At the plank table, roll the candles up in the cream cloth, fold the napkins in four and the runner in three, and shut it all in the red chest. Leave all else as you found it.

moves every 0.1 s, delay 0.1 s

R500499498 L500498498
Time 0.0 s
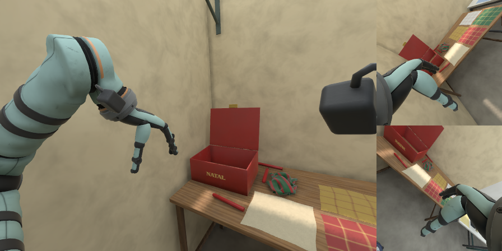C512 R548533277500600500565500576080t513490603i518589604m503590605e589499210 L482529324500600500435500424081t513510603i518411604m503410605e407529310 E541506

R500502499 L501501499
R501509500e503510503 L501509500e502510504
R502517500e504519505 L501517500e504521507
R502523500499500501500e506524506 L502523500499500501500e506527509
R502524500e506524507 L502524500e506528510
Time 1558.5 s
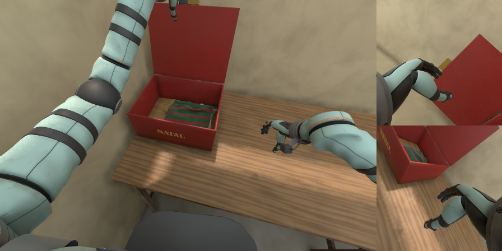C551 R570608322500600500485500599061t512502605i518576605m504576605e628578248 L490536406512586550481552417048t513491605i518430605m503430605e447559319 E506549

L474498499500498500500 B499488489
L471498499500498500500 B499487488
L470498499500497500500 B499486488
L469498499500497500500 B498485488
L468499499500497500500 B498484487
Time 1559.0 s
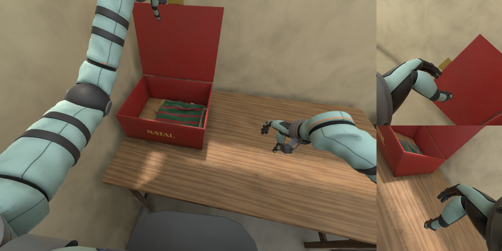C551 R570608322500600500485500599061t512502605i518576605m504576605e628578248 L475536407510586551485552416048t513491605i518430605m503430605e440561318 E506549

L467498498500497501500 B499484486
L467499498500497501500 B499484486
L467499498500497500500 B498484486
L467499498 B498485487
L468498497500498500500 B499485487
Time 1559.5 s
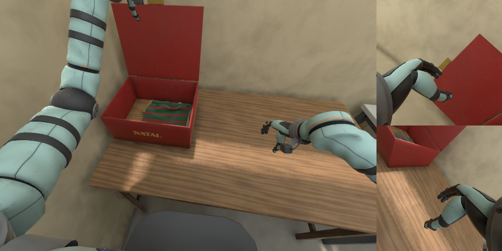C551 R570609322500600500485500599061t512502605i518576605m504576605e628578248 L456536407507586551489552415048t513491605i518430605m503430605e430563317 E506549

L469498496500497500500 B499485487
L471499497500497500500 B499486488
L474499497500498500500 B499488489
L476498497500498500500e486499496 B499489490
L477499497500498500500 B499489491
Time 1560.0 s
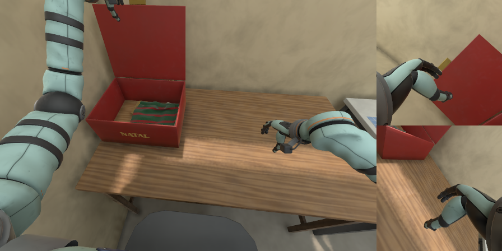C551 R570609322500600500485500599061t512502605i518576605m504576605e627578248 L441536406505586552492552415048t513491605i518430605m503430605e422564315 E506549

L480499496500498500500 B499491493
L484498497 B499493494
L488499498500499500500 B499494495
L491499498 B500496496
L494499498 B500498498
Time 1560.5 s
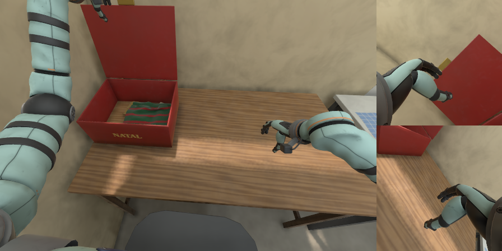C551 R570609322500600500485500599061t512502605i518576605m504576605e627578249 L432536405503586552495552415048t513491605i518430605m503430605e417564314 E506549

hold
L497499498 B500500499
L496498497500499500500 B500500498
L495498496 B500500496
L494498495501499500500 B500499495
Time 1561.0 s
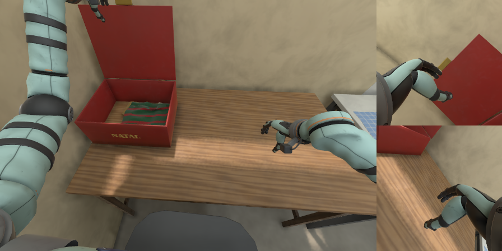C551 R570608322500600500485500599061t512502605i518576605m504576605e627578249 L430536405503586551495551414048t513491605i518430605m503430605e417564313 E506549

L492498495501498500500 B500499494
L490498495500498500500 B500500492
L488499494 B501500491
L485499493500498500500 B501499490
L484499492500497500500 B500499489
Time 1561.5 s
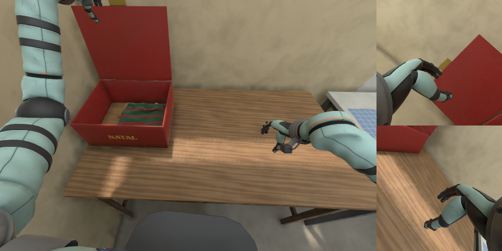C551 R570608322500600500485500599061t512502605i518576605m504576605e627578249 L425536402501585552498552415048t513491605i518430605m503430605e414565312 E506549

L484498491500497500500 B500499487
L482497489500497500500 B500499486
L481498489500497500500 B500499485
L480499489500497500500 B501499484
L478499488500496500500 B501498483
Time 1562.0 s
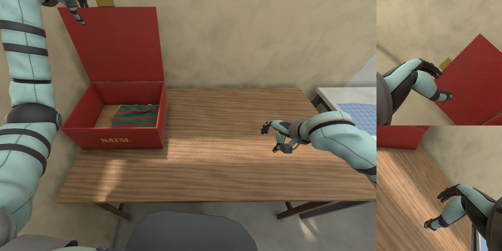C551 R570608322500600500485500599061t512502605i518576605m504576605e627578248 L415536398498585552503552415048t513491605i518430605m503430605e409567309 E506549

L477499488500496500500 B501498482
L477498486500496500500 B501499481
L476498484500496500500 B500499480
L474499483499496500500 B500498480
L474498482499496500500 B501498479
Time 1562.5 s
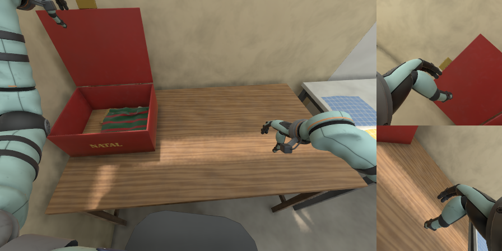C551 R570609322500600500485500599061t512502605i518576605m504576605e628578248 L401536390495585552509552415048t513491605i518430605m503430605e402569304 E506549

L475498482500495500500 B501499478
L474498482500495500500 B500499477
L473499481500495500500 B500498477
L473499479500495500500 B501498477
L474498479500495500500 B501498477
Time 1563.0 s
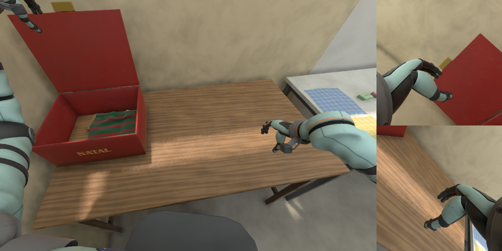C551 R570608322500600500485500599061t512502605i518576605m504576605e628578248 L386536381490585551517552416048t513491605i518430605m503430605e395572298 E506549

L474498479500495501500 B501498476
L474499477499495501500 B501498476
L474498477499495500500 B501498476
L474498476500495500500 B500498476
L475498476500495500500 B500498476
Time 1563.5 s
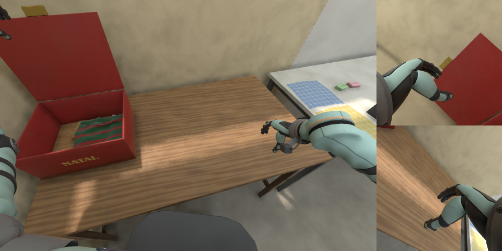C551 R570608323500600500485500599061t512502605i518576605m504576605e628578248 L371536369485585550525552418048t513491605i518430605m503430605e388573290 E506549

L476498475500495500500 B501498476
L477498475500495500500 B501499476
L478499476499495500500 B501499477
L478499476499495500500e495503490 B501498477
L479498476500495500500 B500498477
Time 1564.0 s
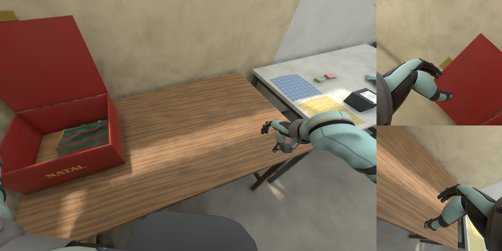C551 R570608323500600500485500599061t512502605i518576605m504576605e628578248 L358536356481586548532552421048t513491605i518430605m503430605e384575284 E506549

L481498475500495500500 B500498478
L481498474500495500500 B501498479
L482498476500495500500 B501499480
L483499478499496501500 B501499480
L483499478499496501500 B501498481
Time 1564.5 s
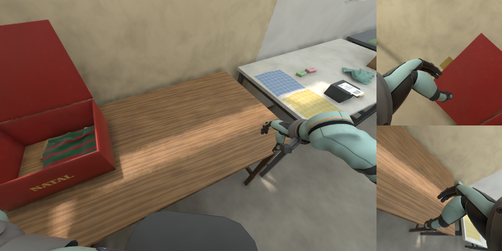C551 R570609323500600500485500599061t512502605i518576605m504576605e627579249 L346537343477585547539552424048t513491605i518430605m503430605e380576278 E506549

L485498479500496500500 B500498482
L488497479500496500500 B500499483
L488497479500496500500 B501499484
L488499481500497500500 B501499484
L489499483499497500500 B500499485
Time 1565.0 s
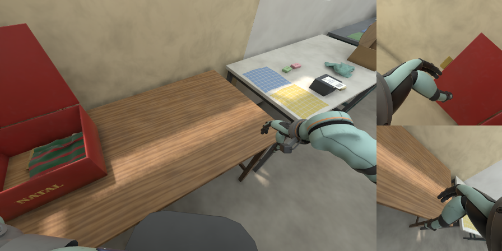C551 R570609323500600500485500599061t512502605i518576605m504576605e628579249 L338536332473585545544552427048t513491605i518430605m503430605e378577273 E506549

L491499484499497500500 B500499487
L492498485500497500500e500501498 B500499489
L493498486e500501499 B500499490
L494498487500498500500 B500499491
L495498489500498500500 B501499492
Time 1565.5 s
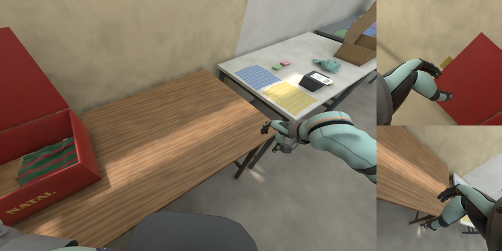C551 R570609323500600500485500599061t512502605i518576605m504576605e628579249 L333537324472586543547552429048t513491605i518430605m503430605e377578270 E506549

L496498491 B501500493
L497499494500499500500 B500500494
L497498494 B500500496
L499498494500499500500 B500500498
hold
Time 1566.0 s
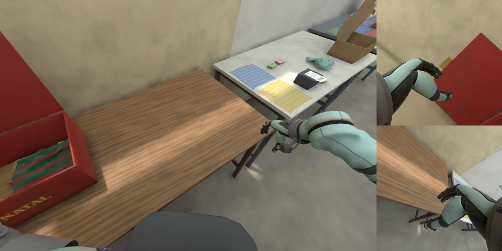C551 R570609323500600500485500599061t512502605i518576605m504576605e627579249 L330537321471586543549552430048t513491605i518430605m503430605e377577269 E506549

hold
hold
L501498499
E511496
E535487
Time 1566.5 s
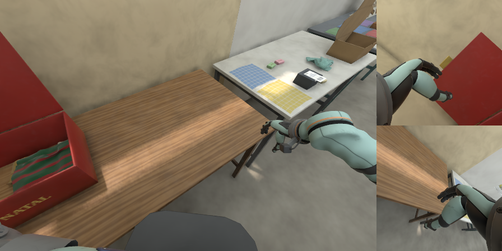C551 R571609323500600500486500599061t512502605i518576605m504576605e627579249 L331537321471586542549552430048t513491605i518430605m503430605e377578269 E506549

E569474
E601463
E624454
E633451
E627453
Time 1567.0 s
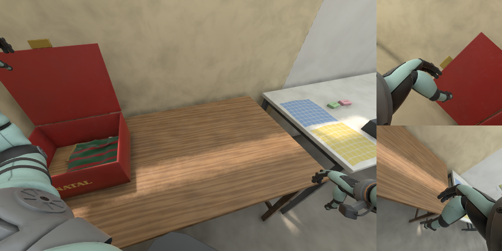C541 R604612279500600500531500595061t512502605i518576605m504576605e622582188 L389540385493586551513552415048t513491605i518430605m503430605e407581318 E532539

E608460
E576472
hold
hold
hold
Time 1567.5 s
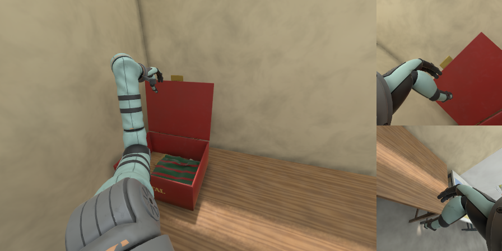C530 R616616225500600500571500570061t512502605i518576605m504576605e590586136 L472544417517586549473552419048t513491605i518430605m503430605e457585349 E560529

hold
hold
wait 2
L502493506
L506488515499500500500
L510484521498500501500
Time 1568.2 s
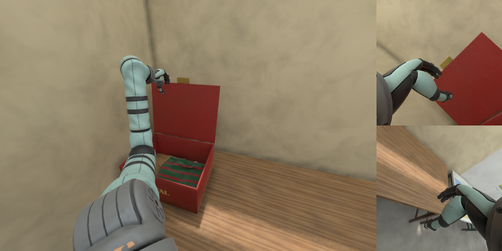C530 R616616224500600500572500570061t512502605i518576605m504576605e589586135 L475543420517586548472551419048t513491605i518430605m503430605e459582351 E560529

L512482525
L512481526499500501500
L513482527
L512485528500501500500
L512488529
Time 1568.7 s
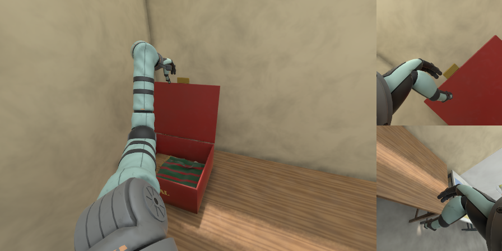C530 R616616224500600500572500570061t512502605i518576605m504576605e589586135 L482535435516588544470547417048t513491605i518430605m503430605e461564355 E560529

L513490530
L512492529
L509494522
L506495515
L503496507
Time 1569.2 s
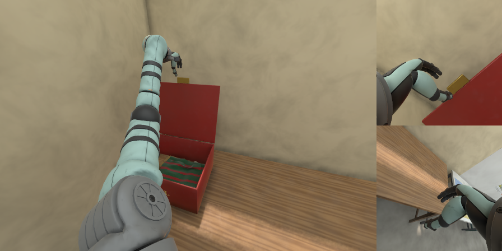C530 R615616224500600500572500570061t512502605i518576605m504576605e589586134 L488532450516588544470547417048t513491605i518430605m503430605e467549356 E560529

hold
hold
hold
hold
L501498498
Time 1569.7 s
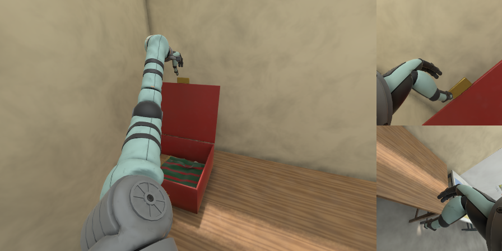C530 R615616224500600500572500570061t512502605i518576605m504576605e589586134 L489531451516588545470548417048t513491605i518430605m503430605e467549357 E560529

L502498497
hold
L500497497
hold
hold
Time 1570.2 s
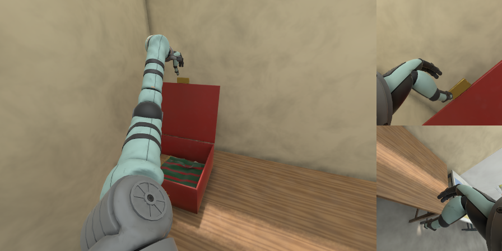C530 R615616224500600500572500570061t512502605i518576605m504576605e589586134 L489531451516588545470548418048t513491605i518430605m503430605e467550357 E560529

Lt500498500i500502500m500502500
L500500500t500495500i500505500m500505500
L501501502500499500500
L501501502t500498500i500501500m500501500
L501501502i500501500m500501500
L501501502t500497500i500503500m500501500
